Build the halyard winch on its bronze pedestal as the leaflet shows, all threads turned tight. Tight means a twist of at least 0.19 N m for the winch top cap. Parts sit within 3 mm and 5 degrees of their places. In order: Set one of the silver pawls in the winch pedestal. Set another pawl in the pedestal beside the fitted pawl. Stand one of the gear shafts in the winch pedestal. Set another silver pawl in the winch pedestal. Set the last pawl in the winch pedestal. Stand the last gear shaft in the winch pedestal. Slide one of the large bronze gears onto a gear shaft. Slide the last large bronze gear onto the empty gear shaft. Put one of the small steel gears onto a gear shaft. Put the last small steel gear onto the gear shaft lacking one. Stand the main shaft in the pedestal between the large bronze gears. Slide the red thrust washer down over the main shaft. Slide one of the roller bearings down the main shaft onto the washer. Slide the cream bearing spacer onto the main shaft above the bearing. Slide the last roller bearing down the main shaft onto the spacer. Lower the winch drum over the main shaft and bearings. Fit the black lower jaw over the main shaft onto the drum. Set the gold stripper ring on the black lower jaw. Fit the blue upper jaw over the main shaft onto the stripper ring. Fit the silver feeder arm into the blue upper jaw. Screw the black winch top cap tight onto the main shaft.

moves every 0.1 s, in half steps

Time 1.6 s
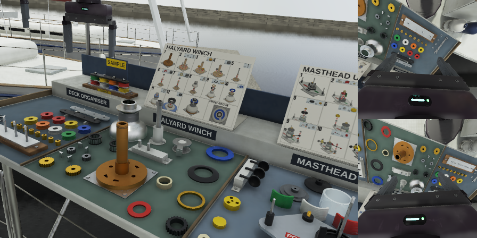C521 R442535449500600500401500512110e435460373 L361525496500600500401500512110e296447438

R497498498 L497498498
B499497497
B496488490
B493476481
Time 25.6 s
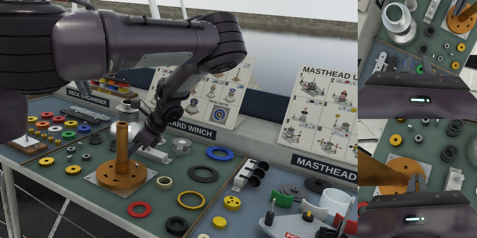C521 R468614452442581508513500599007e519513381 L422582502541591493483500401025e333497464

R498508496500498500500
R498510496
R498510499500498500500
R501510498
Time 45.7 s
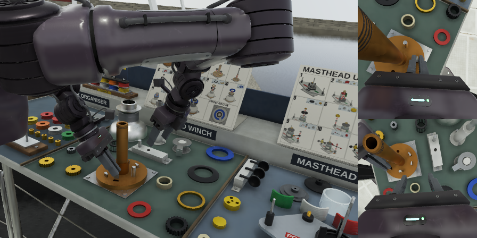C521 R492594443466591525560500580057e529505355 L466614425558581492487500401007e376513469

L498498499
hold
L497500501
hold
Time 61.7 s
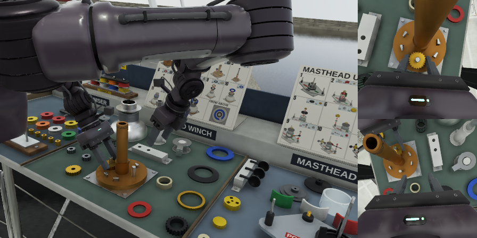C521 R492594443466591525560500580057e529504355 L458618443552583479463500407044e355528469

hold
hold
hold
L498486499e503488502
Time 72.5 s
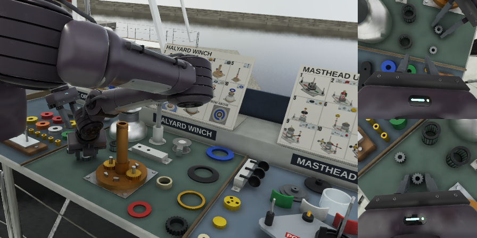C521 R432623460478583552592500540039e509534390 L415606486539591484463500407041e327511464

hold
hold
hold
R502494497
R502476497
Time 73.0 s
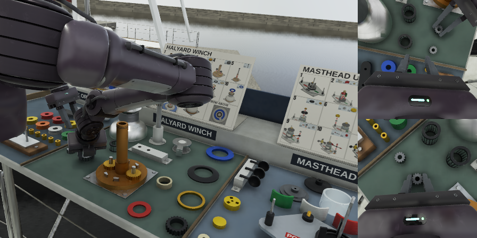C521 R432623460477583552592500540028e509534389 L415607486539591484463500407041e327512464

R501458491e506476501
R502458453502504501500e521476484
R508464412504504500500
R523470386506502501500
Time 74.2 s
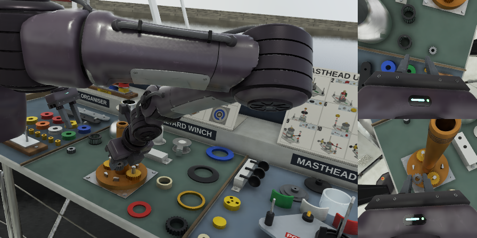C521 R469606425460581543573500569028e531514339 L415606486539591485463500407041e327511464

R548508556496464495500
R523506537498478496500
R506500510
R498498496
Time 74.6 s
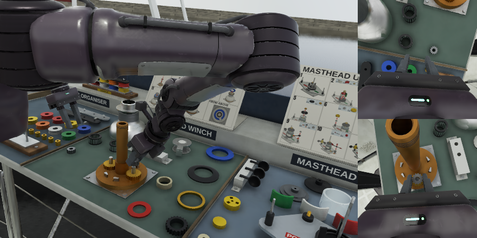C521 R476608434455583533559500580028e531512348 L415607486539591484463500407041e327511464

hold
hold
hold
R499500502
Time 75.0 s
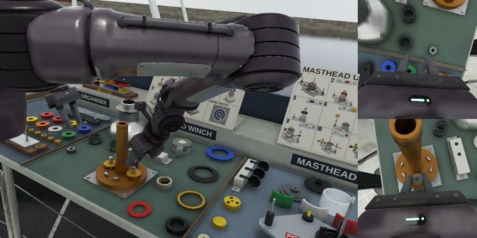C521 R476608433455583534560500580028e531512348 L415606486539591485463500407041e327511464

R497500501
hold
R498498499
hold
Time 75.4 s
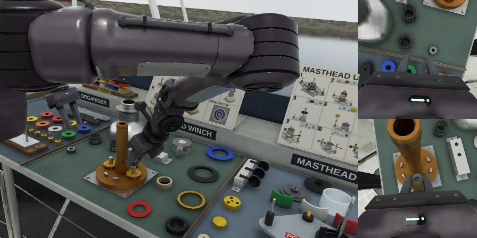C521 R475608433455583534560500580028e531512349 L415606486539591485463500407041e327511464

hold
R501508498
R502516497
R501522498
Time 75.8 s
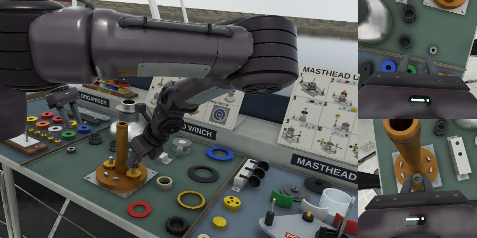C521 R475610434455583533560500580028e531513349 L415606486539591485463500407041e327511464

R501526498
R499524497
R499520497
hold
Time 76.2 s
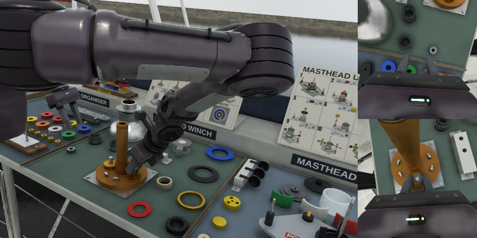C521 R476615434455583533560500580028e530515351 L415606486539591485463500407041e327511464

R499502497
hold
hold
R498500499500500500510 L507516465498500492500
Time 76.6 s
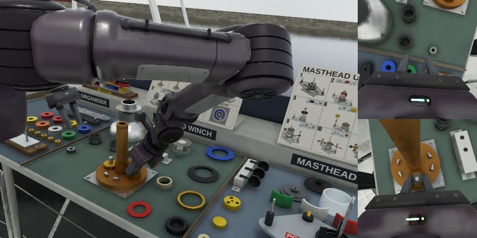C521 R475615433455583534560500580028e530515351 L415607485540590485463501407041e327511464

R498500499500500500508 L513534431493500484500
L514540418492500482500
L514534425492500482500
L508520451495498488500
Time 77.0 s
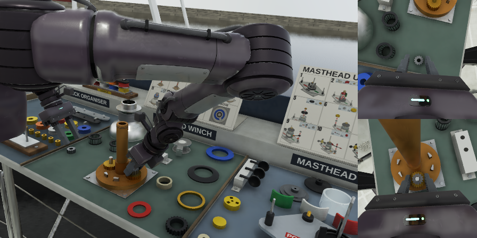C521 R475616433455583533560500580036e530516351 L418615469551584479463500407041e322518461

R501498498
hold
R501496498
R501478498
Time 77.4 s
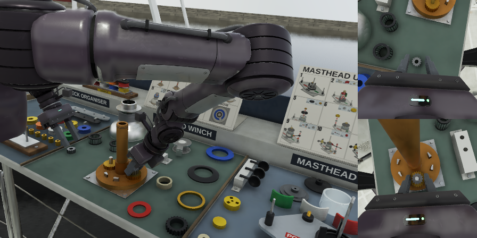C521 R476615433455583533560500580036e530515351 L418615469552583480463500407041e321518461

R502460492500500500539
R515468463504500505500
R528488428508500510500
R533510401511500513500e494520380
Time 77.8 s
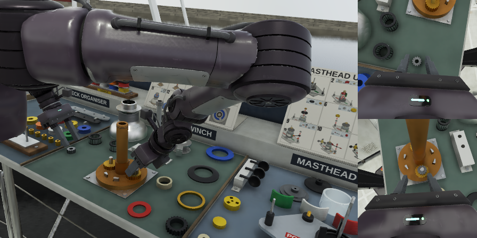C521 R480610423451579537560499580060e531514338 L418615469552583480463500407041e321518461

R527526391511500516500e483528379
R518534395510500515500
R512532409509498512500
R505520447
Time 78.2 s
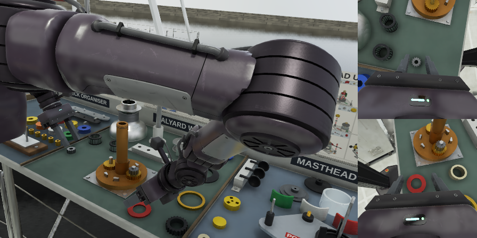C521 R484617402443571542560500580075e527518315 L418615468551583480463500407041e321518461

hold
hold
hold
hold
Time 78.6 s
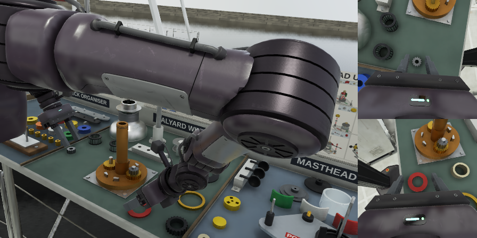C521 R484617402443571542559500581075e526518314 L418615469551583480463500407041e321518461

R498498496
L497500498
L496500500
hold
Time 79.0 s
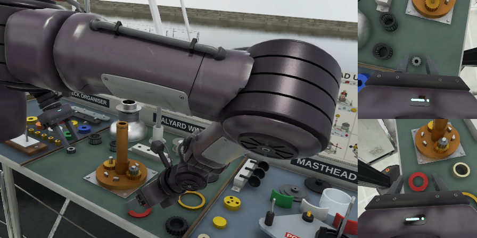C521 R484617402443571542559500581075e526518314 L418615469551583480463500407041e321519460

hold
hold
L498506499
L497514501501502498500
L496522500
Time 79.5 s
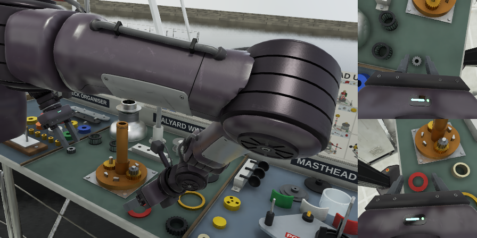C521 R484617402443571542559500581075e526518314 L418617469552583480463501407041e321519461

L496526500
L498524499
L499520497498500499476
L497512498
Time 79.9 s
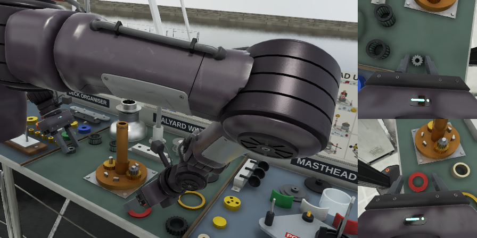C521 R484617402443571542559500581075e526518314 L418622469552583479462500407041e323521461

hold
hold
hold
hold
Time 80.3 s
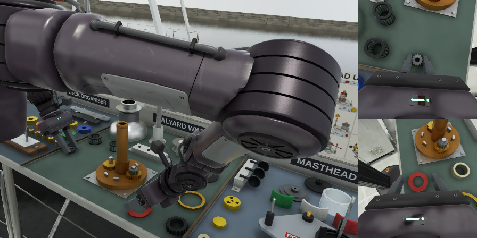C521 R484617402443571542559500581075e526518314 L417623469552583479462500407028e323522461

L499496497
L499478497
L505458496
L531452479e510480506
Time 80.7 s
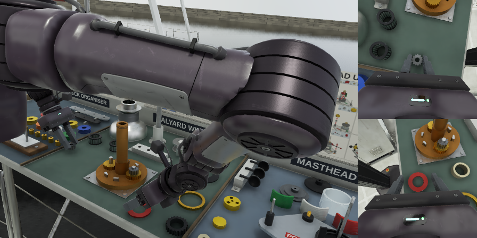C521 R484617402443571542559500580075e526518314 L419617468552583479463500407028e321520461

Re502500504 L564456459e537486520
L588462445
L599468435
L602470433
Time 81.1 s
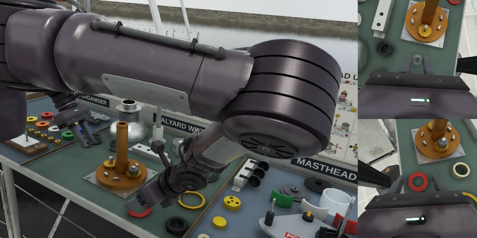C521 R484617402443571542559500580075e526518314 L439609456552583479462500407028e332519466

L601478432
L592488438
L576496450
L542500469
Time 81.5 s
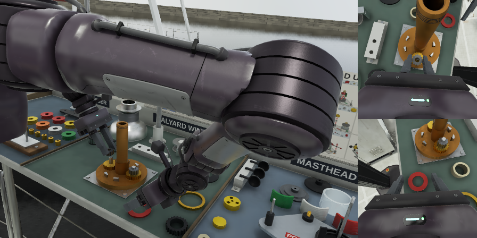C521 R484617401443571542559500581075e526518314 L458607444552583479462500407028e351521470

L511498490
hold
L495498501
hold
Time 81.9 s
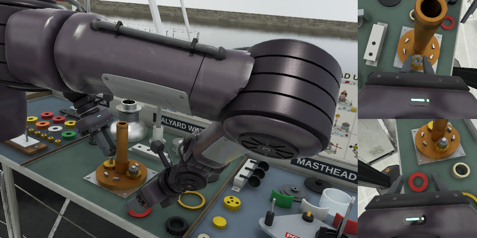C521 R484617402443571542559500581075e526518314 L458607443552583479463500407028e353522470

hold
hold
L497500501
hold
hold
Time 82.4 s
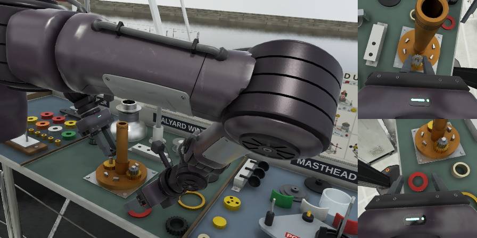C521 R484617401443571542559500580075e526518314 L458608443552583479462500407028e353522470

hold
hold
L498508499502500501500e506496501
L497516498
L497522501
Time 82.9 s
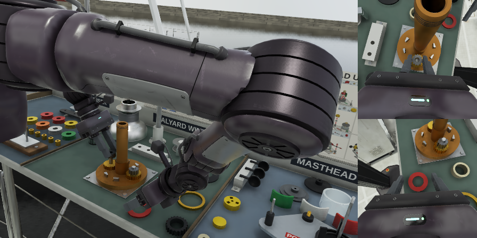C521 R484617402443571542559500581075e526518314 L458610443552583479462500407028e354522470

L497526501
L497524498
L497520498
hold
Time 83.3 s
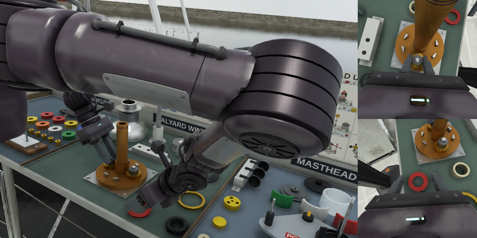C521 R484617402443571542559500581075e526518314 L458615444552583479462500407028e355525470

hold
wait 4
L496500500
hold
hold
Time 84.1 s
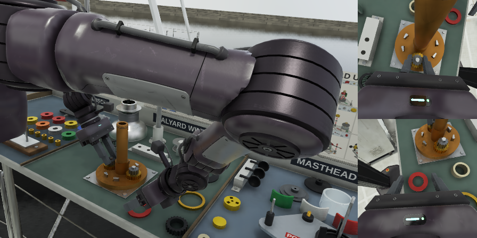C521 R484617401443571542559500581075e526518314 L458615444552583479462500407028e355525470

hold
L497500498500500500510
L497500498500500500508
hold
L498500499
hold
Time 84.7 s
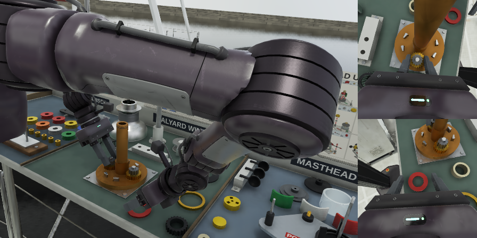C521 R484617402443571542559500581075e526518314 L458616443551583479462500407036e355525470

hold
L498486499
L498466499
L500448512500496500505
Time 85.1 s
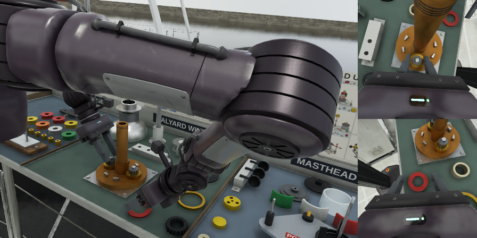C521 R484617402443571542559500581075e526518314 L458611444552583480463500407036e354524470

L502440532501492503500
L511438553501486503500
L526440571502482504500
L537442580502480504500
